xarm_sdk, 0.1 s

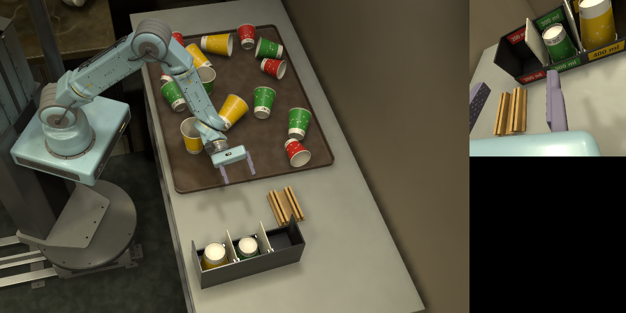R 632 -62 988, 57 -79 -22, -82 -53 -23, 72. Base. Camera 831 -904 2335, -12 56 -82, 96 29 5
arm.set_servo_cartesian([632.1, -62.2, 987.9, -134.7, -71.4, -100.8])
arm.set_gripper_position(850)
base.move(0.0, 0.0, 0.0)

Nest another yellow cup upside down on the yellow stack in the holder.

arm.set_servo_cartesian([606.3, -1.7, 982.1, -130.9, -58.5, -106.5])
base.move(0.0, 0.1, 0.0)
